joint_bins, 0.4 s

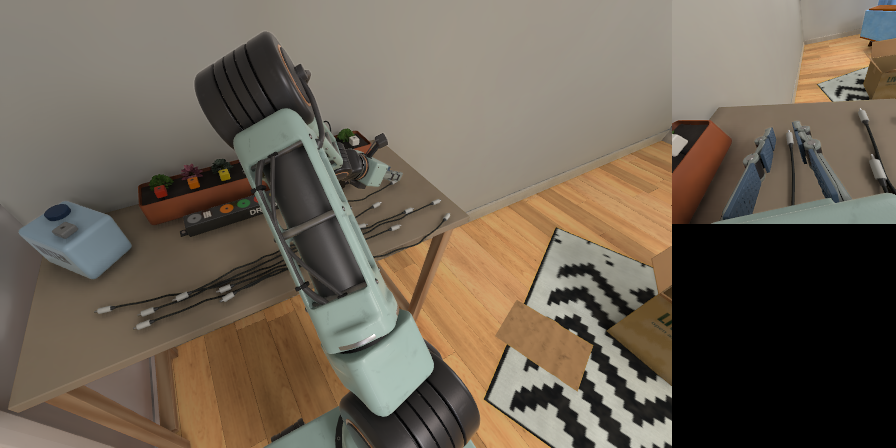R joints -12 45 -37 107 -86 23 -39, 572 -357 829, 30 -79 -53, -94 -34 -1, 32. Torso joints 210. Base. Camera -7 100 1348, 63 -30 -71, -43 -90 0

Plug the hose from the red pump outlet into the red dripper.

134 138 135 119 149 138 119 45 128 128 128 128
